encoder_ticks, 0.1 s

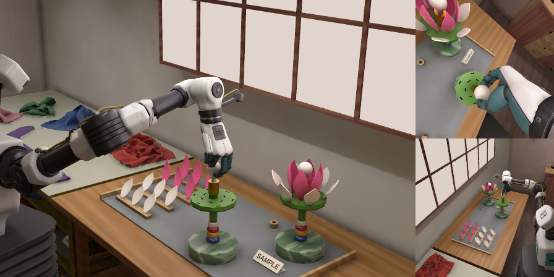R joints 16 122 88 109 -100 107, 381 -584 284, 15 38 -91, -32 -85 -41, 33, tips 15 21 124, 23 69 125, 6 69 126, -10 43 56, -22 42 51. Torso joints 190. Base. Camera -904 -1472 915, 77 55 -33, 58 -81 1
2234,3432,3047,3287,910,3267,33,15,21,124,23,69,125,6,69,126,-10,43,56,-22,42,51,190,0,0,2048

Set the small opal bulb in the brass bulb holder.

2193,3470,3026,3363,874,3595,18,17,34,122,23,63,124,6,63,124,-10,43,56,-22,42,51,190,0,0,2048
